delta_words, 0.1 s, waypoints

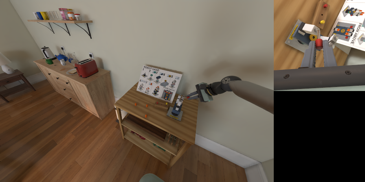R 367 430 467, -41 80 44, -7 -50 86, 13. Base. Camera 1486, 0 63 78, 100 0 0

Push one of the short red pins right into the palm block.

R right 22 down 16 near 7 tipnear 2 cw 4 tipleft 7 close 13 B500500500
